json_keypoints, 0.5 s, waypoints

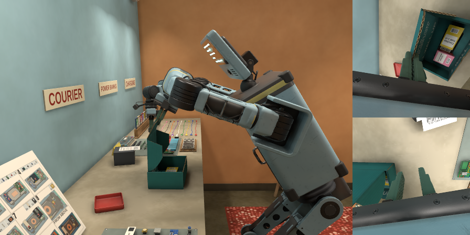R 604 -196 179, 1 14 -99, 20 -97 -14, 31. L 533 1 266, 48 0 -88, -88 -1 -48, 2. Base. Camera 298 1273 494, 11 -98 -16, -99 -11 -4
{"right": {"points": [603.8, -213.2, 298.3, 599.5, -171.5, 183.0, 609.4, -220.7, 176.0]}, "left": {"points": [474.7, 1.3, 371.2, 523.1, 0.9, 260.8, 542.4, 1.0, 271.5]}, "base": [0.0, 0.0, 0.000]}

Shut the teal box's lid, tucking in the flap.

{"right": {"points": [623.8, -149.2, 306.5, 604.2, -81.1, 190.8, 644.4, -201.0, 182.8]}, "left": {"points": [427.6, 1.4, 326.8, 512.3, 1.4, 241.1, 526.3, 1.5, 257.7]}, "base": [0.0, -0.1, 0.000]}
